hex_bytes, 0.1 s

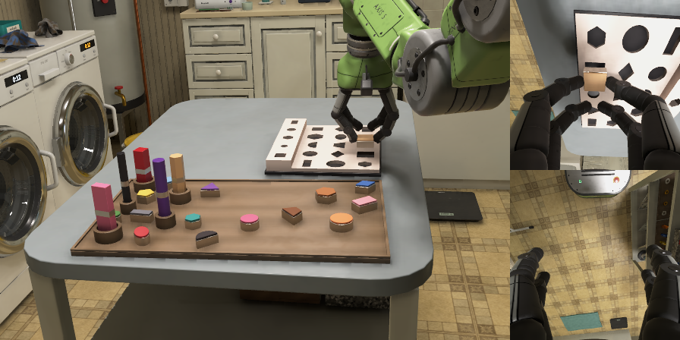R 555 274 769, 0 100 0, -94 0 34, 126, tips 18 -74 147, 18 74 147, -18 74 147, -18 -74 147. L 175 346 1041, 4 98 22, -99 0 16, 25, tips 18 20 147, 18 -21 147, -18 -12 145, -18 12 145. Base. Camera 401, -2 37 93, 100 5 0

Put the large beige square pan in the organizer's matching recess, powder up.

8008008008008008000008008008008008008008008008008008008007FE7FF807800800800EC5800800800800800800800800800800800800800800800
